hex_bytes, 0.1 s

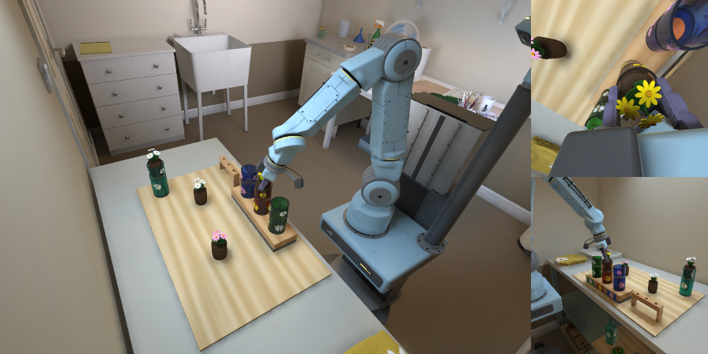R 25 586 689, -33 94 7, 18 -1 98, 46. Base. Camera 762, 4 62 78, 100 -6 0

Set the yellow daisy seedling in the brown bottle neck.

800800800800800800332800800800
